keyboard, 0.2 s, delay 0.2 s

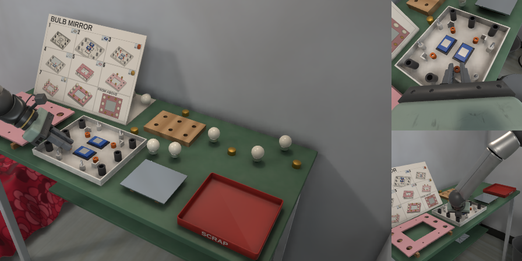R -360 672 854, 70 71 8, 12 0 -99, 15. Base. Camera 702, 2 58 81, 100 -3 0

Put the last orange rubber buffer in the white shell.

> x7
